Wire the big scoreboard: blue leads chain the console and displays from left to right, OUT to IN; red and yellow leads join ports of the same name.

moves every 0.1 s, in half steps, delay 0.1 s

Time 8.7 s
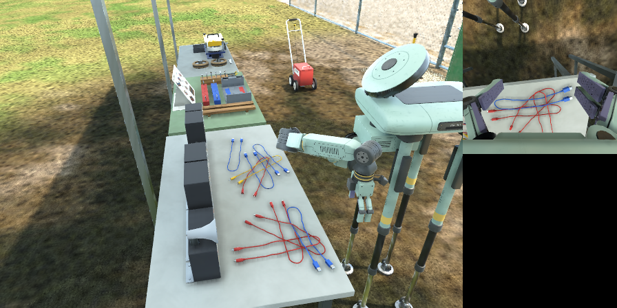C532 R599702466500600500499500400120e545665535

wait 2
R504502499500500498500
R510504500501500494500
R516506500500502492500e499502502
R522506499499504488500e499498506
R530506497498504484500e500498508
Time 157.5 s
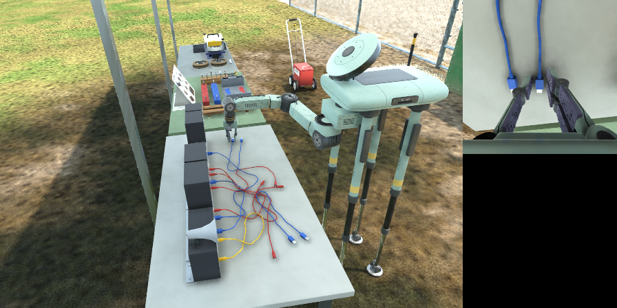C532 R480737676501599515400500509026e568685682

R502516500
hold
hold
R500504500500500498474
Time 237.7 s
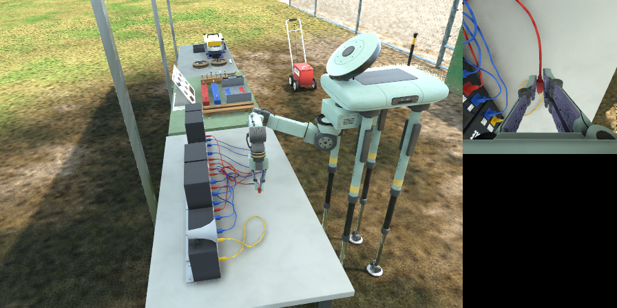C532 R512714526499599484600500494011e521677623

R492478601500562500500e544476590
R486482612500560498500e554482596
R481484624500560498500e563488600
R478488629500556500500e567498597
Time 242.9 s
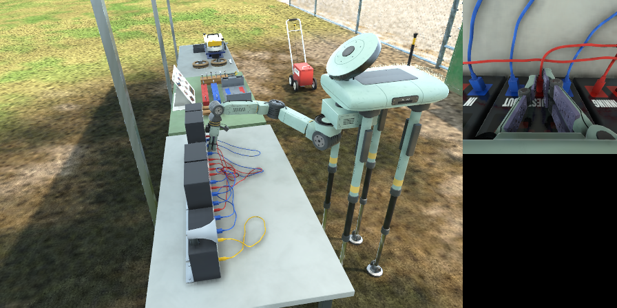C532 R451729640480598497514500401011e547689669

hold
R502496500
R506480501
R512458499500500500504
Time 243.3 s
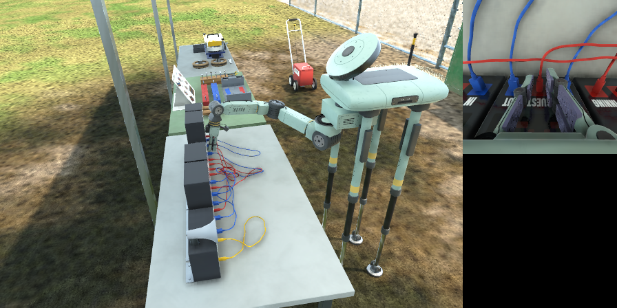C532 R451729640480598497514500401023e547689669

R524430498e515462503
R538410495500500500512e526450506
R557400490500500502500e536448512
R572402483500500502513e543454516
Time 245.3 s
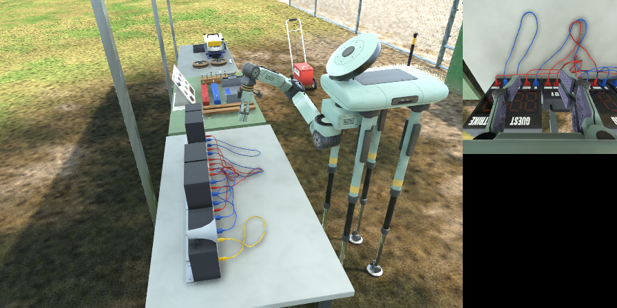C532 R497676628476597497512500401070e574663676

hold
hold
hold
hold
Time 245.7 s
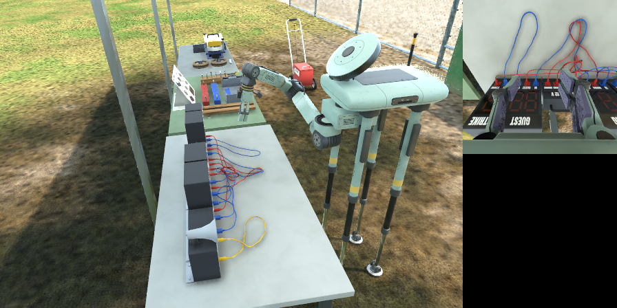C532 R497676628476597497512500401070e574663676

done
